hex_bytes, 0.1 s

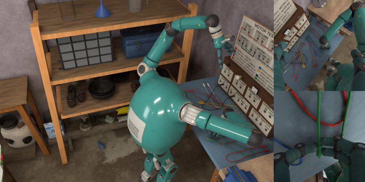R 541 1336 1056, -20 98 3, -44 -6 -90, 5, tips 0 -12 129, 12 9 130, -12 10 130. L 501 738 1113, 47 85 -24, -61 11 -78, 126, tips 0 75 145, 12 -74 147, -12 -74 147. Base. Camera 1350, 0 66 75, 100 0 0

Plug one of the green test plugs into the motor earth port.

7DA80B73F800800800FFF800800800800800800800800800800800800800800800000800800800800800800800800800800800800
